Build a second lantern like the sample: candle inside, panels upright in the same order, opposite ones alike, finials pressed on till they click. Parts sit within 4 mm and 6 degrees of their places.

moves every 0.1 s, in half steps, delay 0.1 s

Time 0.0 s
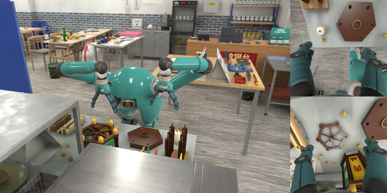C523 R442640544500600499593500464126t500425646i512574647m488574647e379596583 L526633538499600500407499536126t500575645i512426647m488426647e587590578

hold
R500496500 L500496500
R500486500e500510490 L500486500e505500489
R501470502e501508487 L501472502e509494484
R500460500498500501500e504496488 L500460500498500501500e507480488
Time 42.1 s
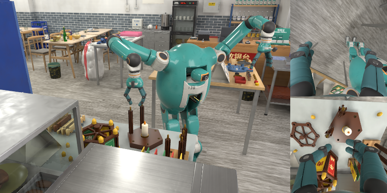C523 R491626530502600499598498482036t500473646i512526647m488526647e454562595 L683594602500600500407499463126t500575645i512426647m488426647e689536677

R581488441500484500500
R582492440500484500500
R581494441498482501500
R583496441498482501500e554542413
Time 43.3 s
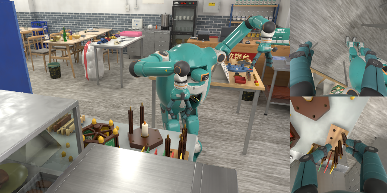C523 R543628492500600500598500519036t500473646i512526647m488526647e493585546 L683594602500600500407499463126t500575645i512426647m488426647e689537677

R525522483500490500500
R510518493
hold
R500502500
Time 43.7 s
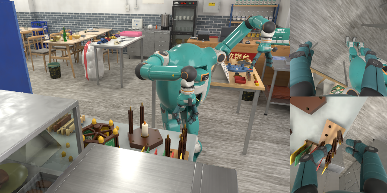C523 R546632490500600501597500523036t500473646i512526647m488526647e497587544 L683594602500600499407499463126t500575645i512426647m488426647e689537677

hold
hold
R500512500
R500526500
R501536502
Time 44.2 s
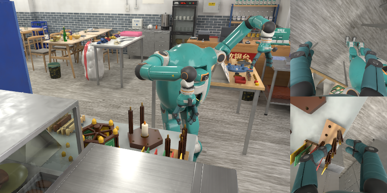C523 R546633490500600500597500523036t500473646i512526647m488526647e497588545 L683594602499600499407499463126t500575645i512426647m488426647e689537677

R501540502e494510502
R500540500
R499540498
R500534500
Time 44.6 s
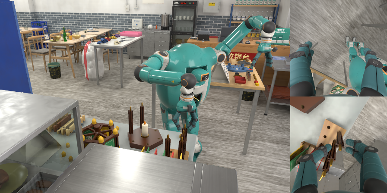C523 R547642490500600500597500523036t500473646i512526647m488526647e496591545 L683594602499600499407499463126t500575645i512426647m488426647e689537677

R500528500
hold
R500506500
hold
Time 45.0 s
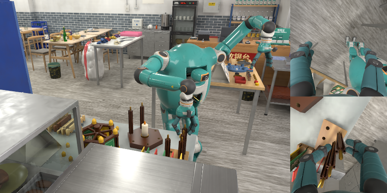C523 R547647490500600500597500523036t500473646i512526647m488526647e496593545 L683594602499600499407499463126t500575645i512426647m488426647e689537677

R500500500
Rt500505500i500495500m500496500
Rm500495500
Rt500505500i500495500m500495500
Rt500505500i500495500m500495500
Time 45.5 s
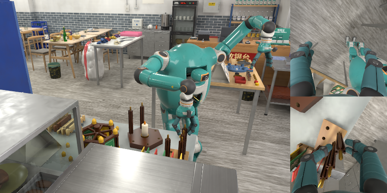C523 R547647490500600500597500523028t500477646i512522647m488522647e496593545 L683594602499600499407499463126t500575645i512426647m488426647e689537677

Rt500505500i500495500m500495500
Rt500505500i500495500m500495500
Rt500505500i500494500m500495500
Rt500501500i500497500m500495500
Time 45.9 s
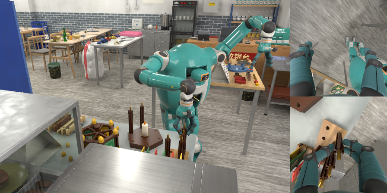C523 R547647490500600500597500523017t500482646i512517647m488517647e496593545 L683594602499600499407499463126t500575645i512426647m488426647e689537677

Rt500512495i500491497m500491497
Rt500525487i500482491m500482491
R500498500t500534480i500474487m500475487
R500490500t500532481
R500480500
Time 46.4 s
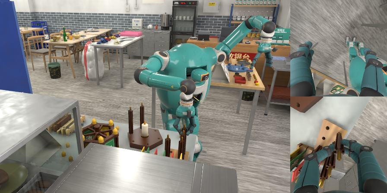C523 R547647490500600500597500523012t500485645i512515646m488514646e496593545 L683594602500600500407499463126t500575645i512426647m488426647e689537677

R500474500i500475488
R500472500
R500474500
R500478500
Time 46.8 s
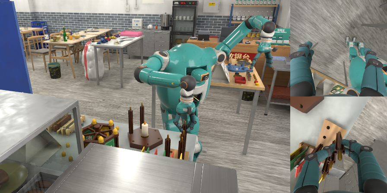C523 R547641490500600500597500523012t500486644i512515646m488514646e496590545 L683594602500600499407499463126t500575645i512426647m488426647e689537677

R500488500
hold
hold
R495490511500494500500
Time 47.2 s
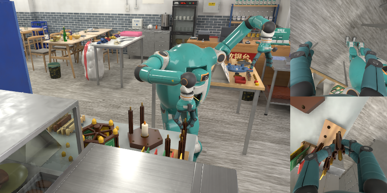C523 R547639490500600500597500523012t500486644i512515646m488514646e496590545 L683594602499600500407499463126t500575645i512426647m488426647e689537677

R488478522500490500500
R478464539500488500500
R470458556502486499500
R461464570502482499500
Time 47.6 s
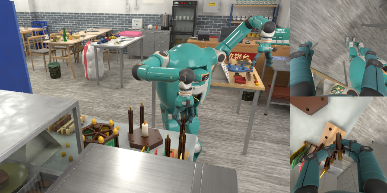C523 R543633497500600500595500530012t500486644i512515646m488514646e488587548 L683594602499600499407499463126t500575645i512426647m488426647e689537677

R451476581503480501500
R447486586503482501500e423470554
R447494589502484499500
R445500590502484499500
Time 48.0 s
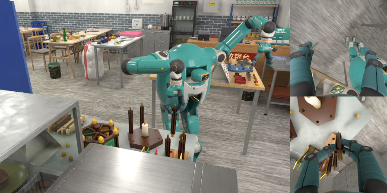C523 R533628514500600500590500543012t500486644i512515646m488514646e472580560 L683594602499600499407499463126t500575645i512426647m488426647e689536677

R447508589504484499500
R447514586504482499500
R448522584502480499500
R453530573502482499500
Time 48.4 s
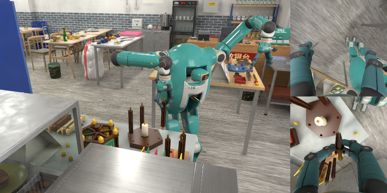C523 R522631534500600501584499555012t500486644i512515646m488514646e459572578 L683594602499600500407499463126t500575645i512426647m488426647e689536677

R463534559503484501500
R479534536503488501500
R490530517502492499500
R495516503
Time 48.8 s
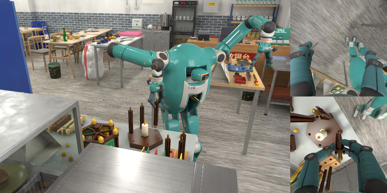C523 R515638545500600502577498563012t500486644i512515646m488514646e455567587 L683594603499600499407499463126t500575645i512426647m488426647e689536677

hold
R500500500
hold
hold
R503504501
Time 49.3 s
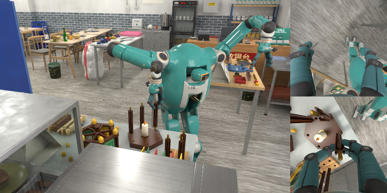C523 R515639545501600503577498564012t500486644i512515646m488514646e455567587 L683594602499600499407499463126t500575645i512426647m488426647e689536677

R504508502
R502510503
R501510502
R500510500t500530483i500474487m500475488
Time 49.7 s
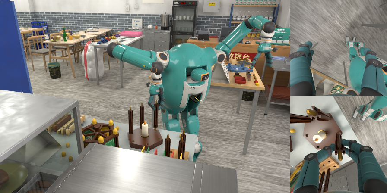C523 R515641545501600503577498564012t500486644i512515646m488514646e455568586 L683594602500600499407499463126t500575645i512426647m488426647e689536677

R500510500
R500510500
R500510500
R502510499
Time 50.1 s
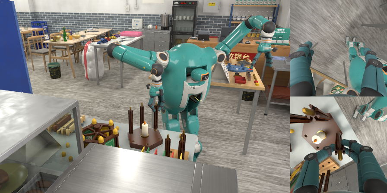C523 R515644545500600503577498564012t500486644i512515646m488514646e455568586 L683594602500600499407499463126t500575645i512426647m488426647e689536677

R502510499
R500512500
R500512500
R500510500
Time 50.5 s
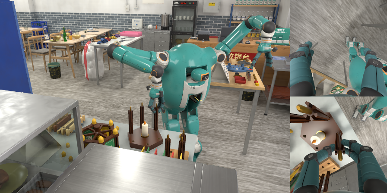C523 R516646545500600503577498564012t500486644i512515646m488514646e455569585 L683594602500600499407499463126t500575645i512426647m488426647e689536677

R500508500
R500506500
hold
hold
R500500500
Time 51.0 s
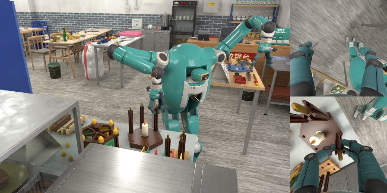C523 R516647545500600503577498564012t500486644i512515646m488514646e455569584 L683594602499600500407499463126t500575645i512426647m488426647e689536677

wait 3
Rt500526487i500478490m500478490
Rt500511496i500490497m500491497
Rt500499500i500501500m500501500
Rt500498500i500502500m500502500
Rt500498500i500503500m500503500
Rt500497500i500503500m500503500
Rt500492500i500508500m500509500
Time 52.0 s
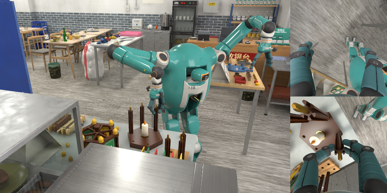C523 R516647545500600503577498564020t500482645i512519647m488518646e455569584 L683594602499600500407499463126t500575645i512426647m488426647e689536677

Rt500491500i500508500
Rt500494500i500506500m500506500
Ri500502500
hold
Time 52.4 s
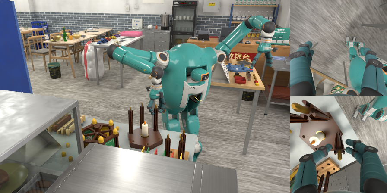C523 R516647545501600503577498564035t500474645i512526647m488525646e455569584 L683594602499600499407499463126t500575645i512426647m488426647e689536677

R500488500
R500474500
R500462500
R500454500
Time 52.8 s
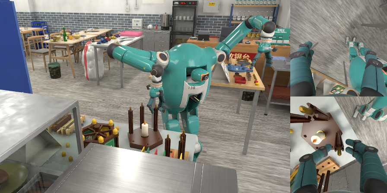C523 R516642545501600502577498564035t500474645i512526647m488525646e455568586 L683594602499600499407499463126t500575645i512426647m488426647e689536677

R500442500
R500434500
R502442499
R502456499
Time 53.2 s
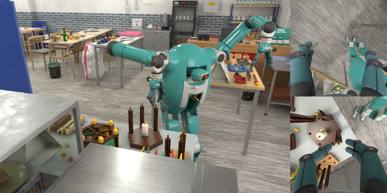C523 R516629545501600502577498564035t500474645i512526647m488526646e455565588 L683594602499600499407499463126t500575645i512426647m488426647e689536677

R500476500
hold
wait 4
R499500498
hold
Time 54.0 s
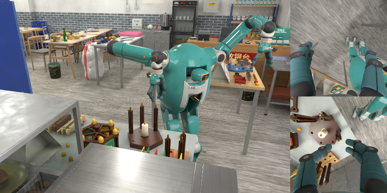C523 R516626545500600503577498564035t500474645i512526647m488526646e455565588 L683594602500600499407499463126t500575645i512426647m488426647e689536677

hold
hold
B501496508
B502489525
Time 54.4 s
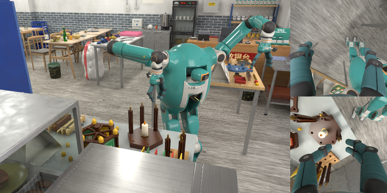C523 R516626545500600502576498565035t500474645i512526647m488526646e455565587 L684594603499600499407499462126t500575645i512426647m488426647e688536677

R497502499 B504482543
B505477554
B505476555
B504479548
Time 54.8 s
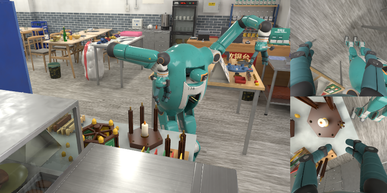C523 R524626531500600503566498575035t500474645i512526647m488526646e458565565 L681594614500600499414499449126t500575645i512426647m488426647e675536688

B503485534
B502494515
hold
hold
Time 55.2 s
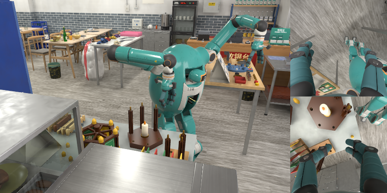C523 R529626526500600503561498579035t500474645i512526647m488526646e461565555 L680594618500600499417499444126t500575645i512426647m488426647e669536692

hold
hold
hold
hold
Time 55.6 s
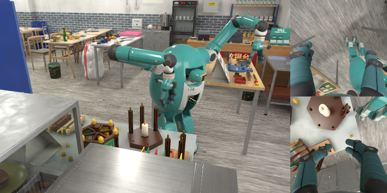C523 R529626526500600503561498579035t500474645i512526647m488526646e461565556 L680594618500600499417499444126t500575645i512426647m488426647e670536692

hold
R500500486500496500500
R498500468500490500500
R495502443500488500500
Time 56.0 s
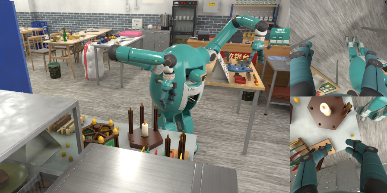C523 R529626523500600503558498581035t500474645i512526647m488526646e461566554 L681594618500600499417499444126t500575645i512426647m488426647e670536692

R494504420497488499500
R493504404497486499500
R494504395498484501500
R495504392498482501500
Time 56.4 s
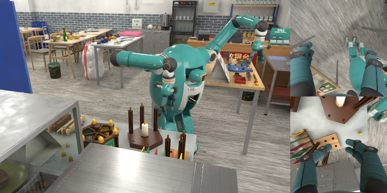C523 R527627503500600502550498587035t500474645i512526647m488526646e466573546 L681594618500600499417499444126t500575645i512426647m488426647e670536692

R494504391497482499500
R492502392497482499500
R493504394496484501500
R494508402496484501500
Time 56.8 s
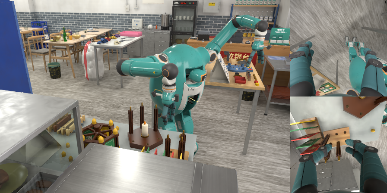C523 R525628480500600501538499592035t500474645i512526647m488526646e477582535 L680594618500600499417499444126t500575645i512426647m488426647e670536692

R496512416496486501500
R497516446498488501500
R500518476498490501500
R499512491
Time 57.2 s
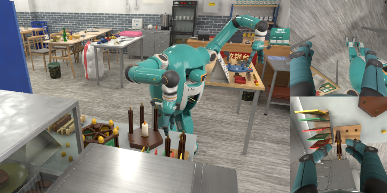C523 R524631468500600501529499596035t500474645i512526647m488526646e485586530 L681594618500600499417499444126t500575645i512426647m488426647e670536692

hold
hold
hold
R502514499
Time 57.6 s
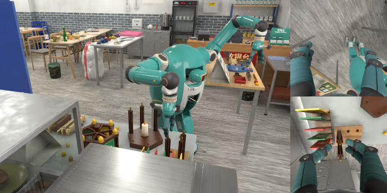C523 R524631467500600500529500596035t500474645i512526647m488526646e485586530 L681594618500600499417499444126t500575645i512426647m488426647e670536692

R504528499e497502502
R503536501500498500500
R502536499
R500542500
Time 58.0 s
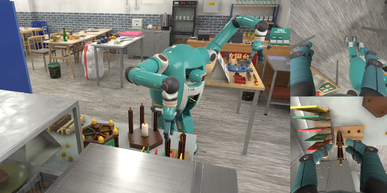C523 R524639467500600500528500596035t500474645i512526647m488526646e485587530 L681594618500600499417499444126t500575645i512426647m488426647e670536692

R500540500
R500534500
R500528500
R500516500
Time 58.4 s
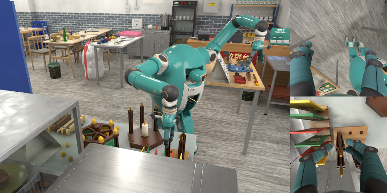C523 R524646467500600500528500596035t500474645i512526647m488526646e484590530 L681594618500600499417499444126t500575645i512426647m488426647e670536692

R500504500
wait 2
Rt500504500i500495500m500495500
hold
Ri500495500
